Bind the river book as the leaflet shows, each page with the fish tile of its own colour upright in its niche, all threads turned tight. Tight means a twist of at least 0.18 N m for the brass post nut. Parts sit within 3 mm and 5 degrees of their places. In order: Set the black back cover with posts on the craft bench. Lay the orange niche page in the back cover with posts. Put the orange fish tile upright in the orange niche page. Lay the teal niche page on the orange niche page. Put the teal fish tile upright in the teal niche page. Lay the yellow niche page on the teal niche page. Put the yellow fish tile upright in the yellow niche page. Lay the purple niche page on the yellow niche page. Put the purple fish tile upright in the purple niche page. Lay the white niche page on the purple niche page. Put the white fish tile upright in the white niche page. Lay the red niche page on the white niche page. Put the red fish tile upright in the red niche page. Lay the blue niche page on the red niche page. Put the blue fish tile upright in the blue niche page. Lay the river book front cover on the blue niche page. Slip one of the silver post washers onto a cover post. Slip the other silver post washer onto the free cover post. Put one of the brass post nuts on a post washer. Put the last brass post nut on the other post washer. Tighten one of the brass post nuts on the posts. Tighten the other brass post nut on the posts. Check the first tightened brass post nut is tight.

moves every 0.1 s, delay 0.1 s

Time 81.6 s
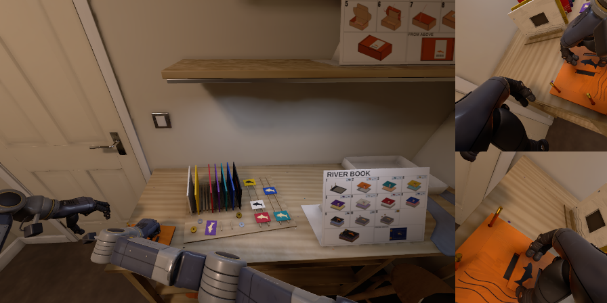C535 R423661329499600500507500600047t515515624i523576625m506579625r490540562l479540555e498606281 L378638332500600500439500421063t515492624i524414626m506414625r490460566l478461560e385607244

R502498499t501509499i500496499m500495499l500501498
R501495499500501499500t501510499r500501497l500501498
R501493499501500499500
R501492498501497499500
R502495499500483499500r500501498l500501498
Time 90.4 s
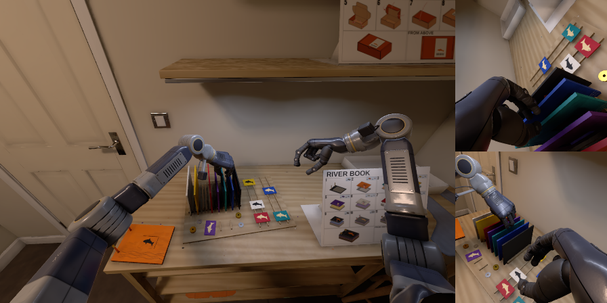C535 R563589353453586479445491583029t515525625i524569626m506569625r490540567l478539560e601601288 L495623381494594534401500484008t515464624i524441625m507442625r490460566l478461559e427589302

hold
L499501499
L498509503
L497517506
L497516505
L498509503
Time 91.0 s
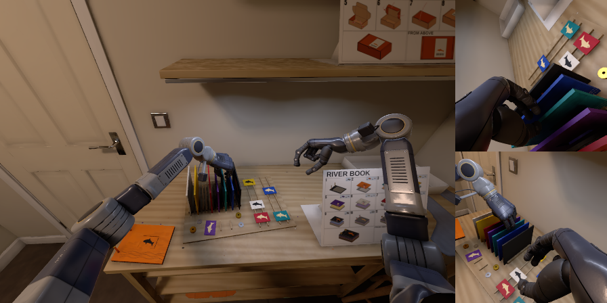C535 R563589353453586479445491583029t515525625i524569626m506569625r490540567l478539560e601601288 L494628383494594533401500484008t515464624i524441625m507442625r490460566l478461559e429591302

L498505501
L498504499
L498502499
hold
hold
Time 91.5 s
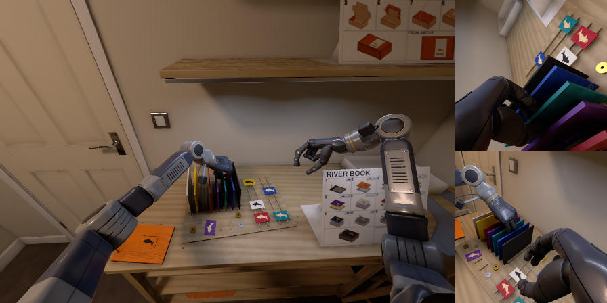C535 R563589353453586479445491583029t515525625i524569626m506569625r490540567l478539560e601601288 L493631385494594534401500484008t515464624i524441625m507442625r490460566l478461559e429591301

Lt500496500i500504500m500504500
Lt500495500
Li500505500m500505500
Lt500499500i500502500m499500500
Lt501492497i499503498m499503498r500500499
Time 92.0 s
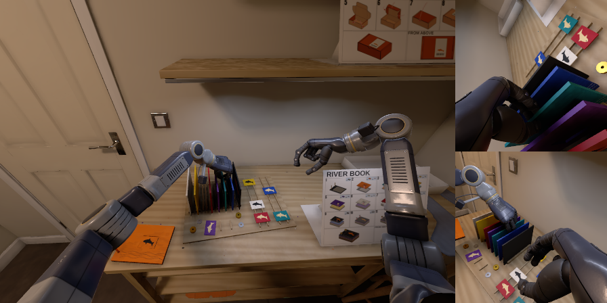C535 R563589353453586479445491583029t515525625i524569626m506569625r490540567l478539560e601601288 L494631385494594534401500484004t515463625i524445626m506444626r490460566l478461559e429591302

Lt502485494i498506497m499506496r500500497l501500498
Lt502480492i498508496m499509495
Lt502482493i498509497r500500497l501499497
L499499498r500500497
Lm500508496r500500497l501500498
Lr500500497l500500498
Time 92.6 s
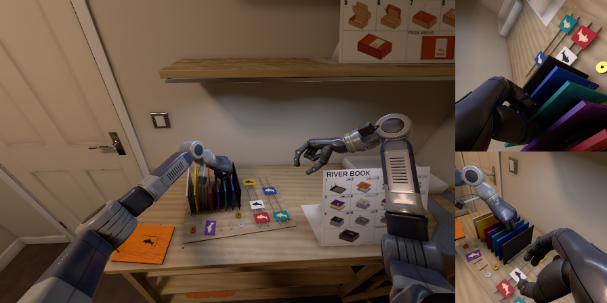C535 R563589353453586478445491583029t515525625i524569626m506569625r490540567l478539560e601601288 L493631385494594534401500484001t515461624i524445625m506445625r490460561l479460556e429591301

hold
R497499498 L499497498r500500497l500500498
R488498498498503501500 L500485497
R479497498497506502500 L501471494498500500500r500499498l500499498
R476497497497507503500 L503466481493500499500
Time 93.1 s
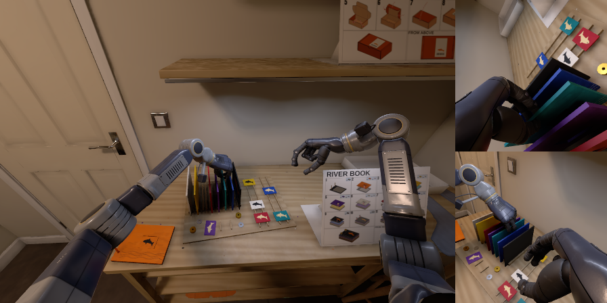C535 R559588353451585478449493586029t515525625i524569626m506569625r490540567l478539560e600603289 L494625383494594532401500484001t515461624i524445625m506445625r491460558l479460553e429589302

R476496497497506503500 L505468468488500498500e494485503
R475496497496506503500 L506471460485500498500t501483493r499499499l500499499
R475496497496507502500 L505473457483500497500
R476496497497507502500 L506474456482500497500
R476496498497507503500 L505475456482500497500r500498499l500499499
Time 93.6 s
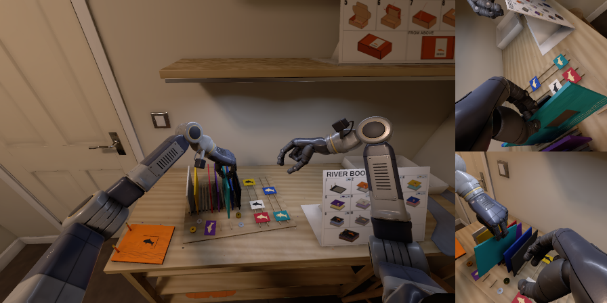C535 R545586352444581480461496592029t515525625i524569626m506569625r490540567l478539560e596606290 L498610362499600505401500484001t515461624i524445625m506445625r490459557l478459552e425584303

R476497498497507503500 L503476458482499497500e497494501
R475497497497506503500 L499477463483496497500e493495499
R475496497497506503500 L492481474485491497500
R475496497496507503500 L484487485487488497500
R475497497496507503500 L479491493490485497500
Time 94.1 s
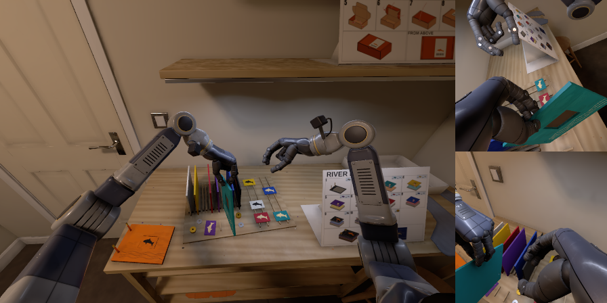C535 R532585352437576482473501596029t515525625i524569626m506569625r490540567l478539560e592608292 L496599345506597478404500472001t515461624i524445625m506445625r490457556l478458551e420584301

R476497497497507502500e495499505 L477493499492484497500
R476496497497506502500 L476495502493483497500
R476496497497506503500 L476496503494483498500
R476497497497507503500 L476496503494484499500
R476497497497507503500 L477495503494484498500e483501490
